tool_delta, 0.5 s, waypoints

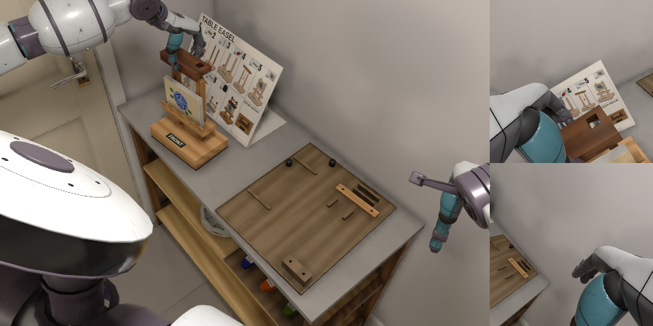R 381 708 474, 0 100 0, 52 0 86, 119, tips 21 -14 152, 30 130 154, 6 130 155. L -173 797 1076, -4 100 -4, -69 -6 -73, 53, tips 22 -21 153, 30 -94 155, 6 -95 154. Base. Camera 1129, 0 76 65, 100 0 0

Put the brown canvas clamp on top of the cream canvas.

R500500500t500500500 L501500537499499500485t502471494i500518496m499510498 B500500500
